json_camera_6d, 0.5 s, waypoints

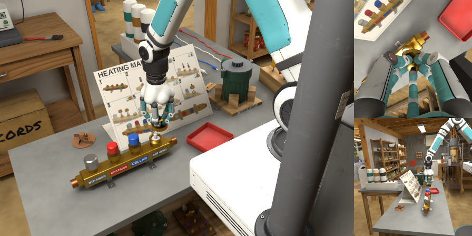R -58 5 1047, 2 79 61, 46 54 -71, 18, tips 0 -16 145, 16 -5 146, 10 14 147, -10 15 146, -15 -5 147. Base. Camera 783, -4 -81 -59
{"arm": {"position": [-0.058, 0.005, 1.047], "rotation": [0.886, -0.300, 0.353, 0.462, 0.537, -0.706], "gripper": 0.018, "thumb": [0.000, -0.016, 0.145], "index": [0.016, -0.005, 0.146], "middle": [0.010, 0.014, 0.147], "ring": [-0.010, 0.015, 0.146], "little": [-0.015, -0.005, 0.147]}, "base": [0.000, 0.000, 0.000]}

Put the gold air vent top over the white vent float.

{"arm": {"position": [-0.075, 0.012, 1.043], "rotation": [0.858, -0.325, 0.398, 0.513, 0.492, -0.703], "gripper": 0.003, "thumb": [0.000, -0.002, 0.137], "index": [-0.005, 0.003, 0.132], "middle": [-0.005, -0.006, 0.132], "ring": [0.003, -0.005, 0.132], "little": [0.008, 0.005, 0.131]}, "base": [0.000, 0.001, 0.000]}
